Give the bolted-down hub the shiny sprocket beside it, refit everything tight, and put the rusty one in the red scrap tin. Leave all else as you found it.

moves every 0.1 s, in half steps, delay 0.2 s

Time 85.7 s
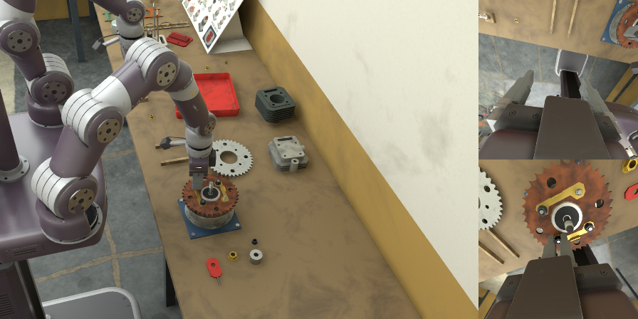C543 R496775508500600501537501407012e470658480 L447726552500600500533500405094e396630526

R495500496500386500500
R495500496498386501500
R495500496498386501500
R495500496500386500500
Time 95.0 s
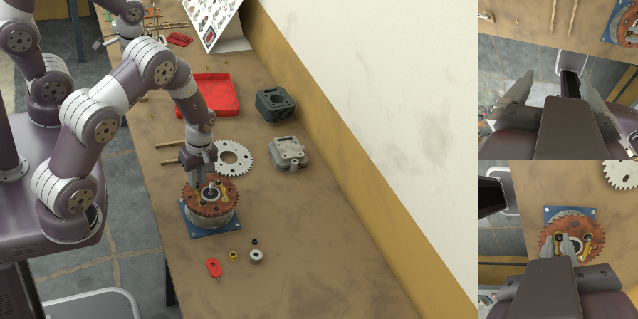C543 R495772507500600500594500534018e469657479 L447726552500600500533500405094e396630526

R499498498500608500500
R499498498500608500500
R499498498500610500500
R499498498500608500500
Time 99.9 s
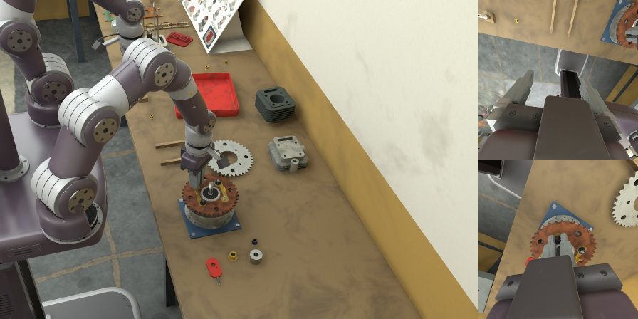C543 R495773507500600500541500591012e469658479 L447726552500600500532500405094e396630526

hold
R498480496
R500460496
R512436492500506500500
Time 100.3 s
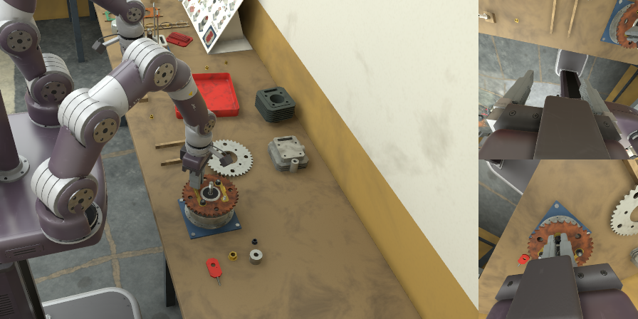C543 R495772507500600500537500593012e468657479 L447726552500600500532500405094e396630526

R527426486498518501500
R560448476498538501500
R593478466500556500500
R610494460500566500500
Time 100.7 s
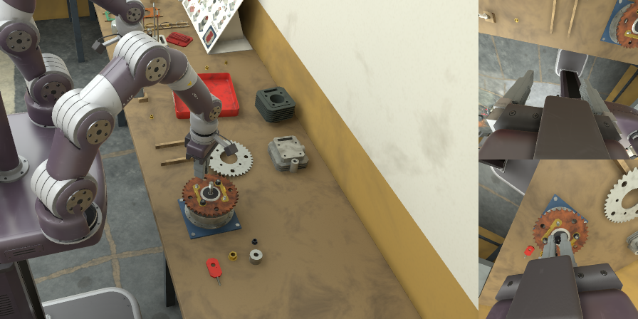C543 R502759504499600500550500587012e468651473 L447726552500600500532500405094e396630526

R613498458499568498500
R612500459499568498500
R608506461499570498500
R596532464499578498500
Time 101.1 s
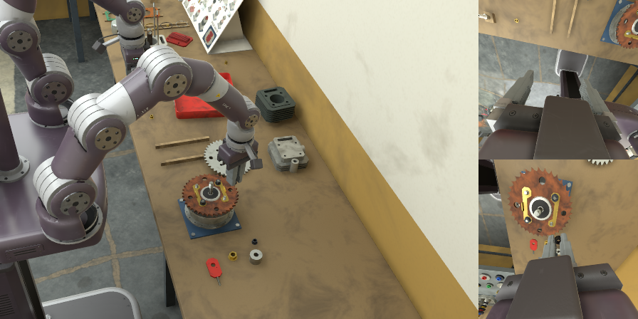C543 R529758495498600501589501546012e480658468 L447726552500600500533500405094e396630526

R579560471498584496500
R547588483498580496500
R517608494499572498500
R502614499499568498500
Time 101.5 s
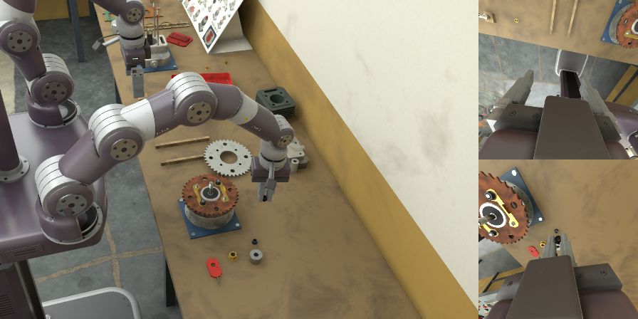C543 R543771490498600500600502495012e493672467 L447726552500600500533500405094e396630526

R497606499499562498500
R497580499501546497500
R499554498501528497500
R497534499
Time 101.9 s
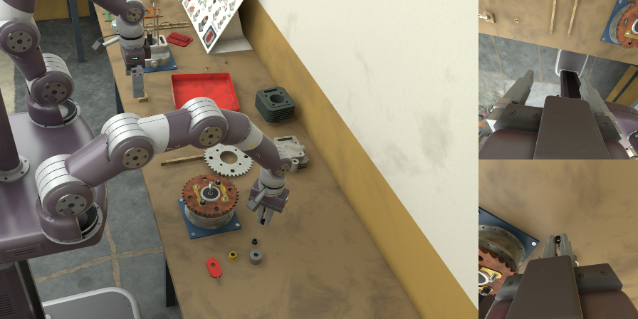C543 R543792490499600500588501453012e498688469 L447726552500600500532500405094e396630526

R498522501500504500500
R498510501
R497502499500500500510
hold
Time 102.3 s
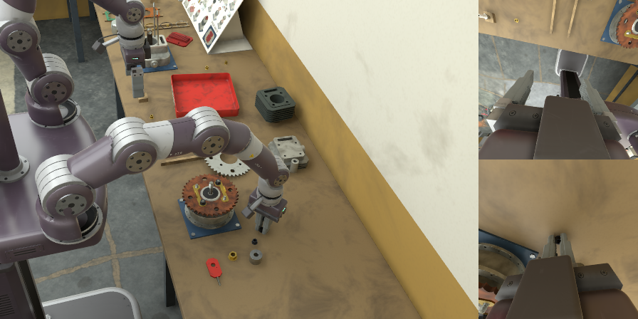C543 R544798490499600500585501447012e499692469 L447726552500600500532500405094e396630526

hold
hold
hold
hold
hold
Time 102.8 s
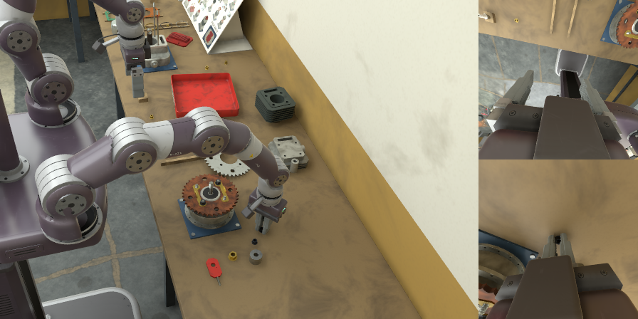C543 R543798490499600500585501448022e499692469 L447726552500600500533500405094e396630526

hold
R499466498
R499432498
R500402500501500497500
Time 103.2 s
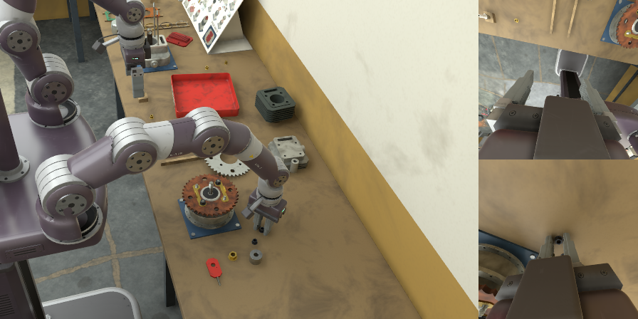C543 R544793490499600500585501448022e498690469 L447726552500600500533500405094e396630526

R495386503502506499500
R478392514500532500500
R455414527498564501496
R437450539498590501500
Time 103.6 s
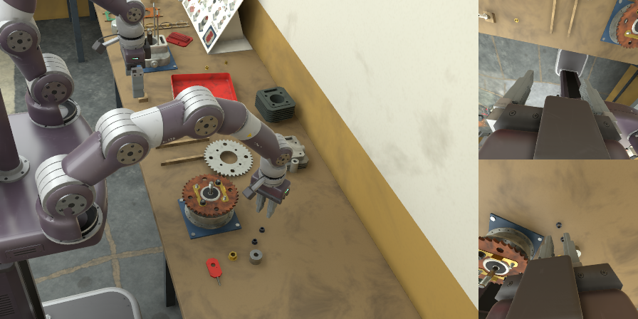C543 R542774491500600501579500439022e492673468 L447726552500600500533500405094e396630526

R425480547498608501500
R423496551501616502500
R423500551501618502500
R423498551500616500500
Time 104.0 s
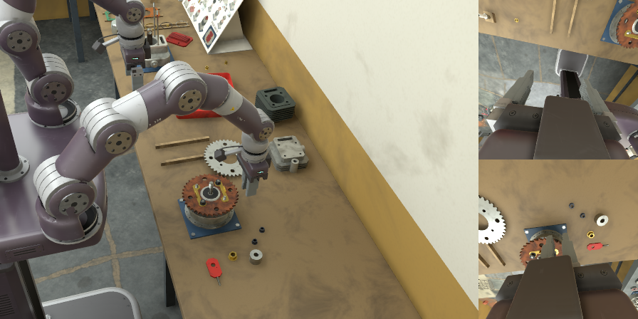C543 R527767501501600500515500401018e483664473 L447726552500600500533500405094e396630526

R425500547500608500500
R443512533503580501500
R465522520503550501500e495504521 Le500500500
R484516508501524502500
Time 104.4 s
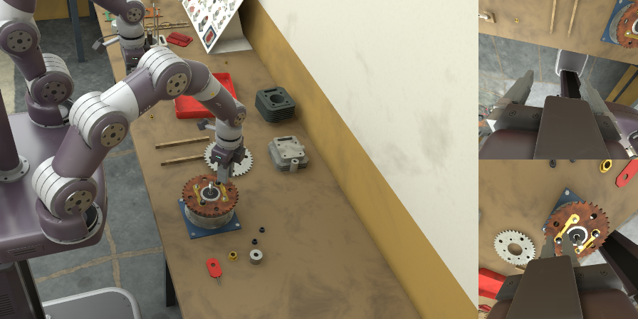C543 R511769511501600500438501421018e475662479 L447726552500600500532500405094e396630526

hold
hold
hold
hold
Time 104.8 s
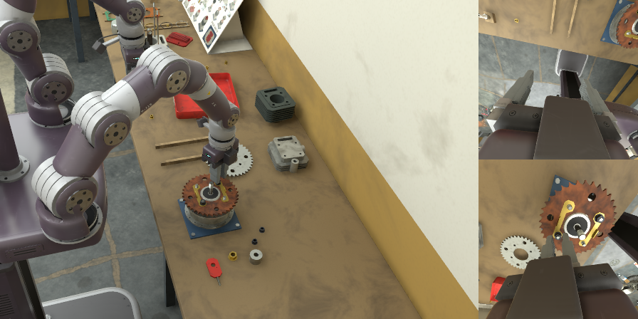C543 R510771512500600500433500425018e475662480 L447726552500600500532500405094e396630526

hold
R500508500
R500516500
R499516498
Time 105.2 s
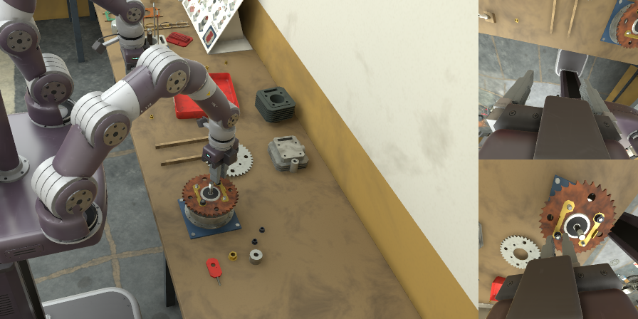C543 R510772512500600500434500425018e476663481 L447726552500600500533500405094e396630526

R499512498
R499508498
hold
hold
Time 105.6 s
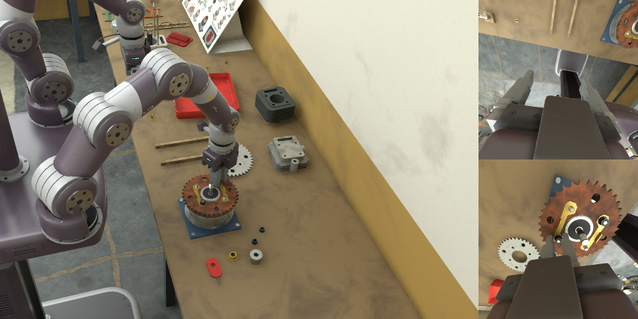C543 R510775512500600500434500425018e477665481 L447726552500600500533500405094e396630526

R497498499500500500482
hold
hold
hold
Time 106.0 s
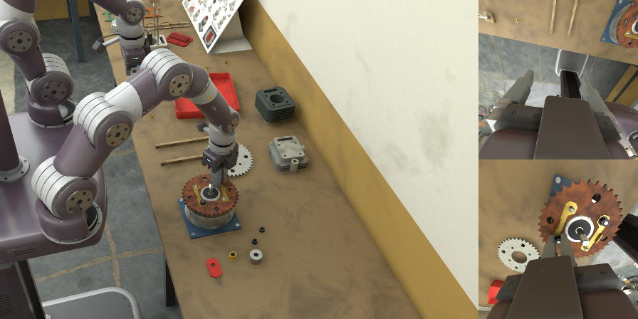C543 R510775512500600500434500425012e477665481 L447726552500600500533500405094e396630526

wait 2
R499498498500482500500
R499498498500462500500
R499498498502440499500
R499498498502420499500
R499498498500402500500
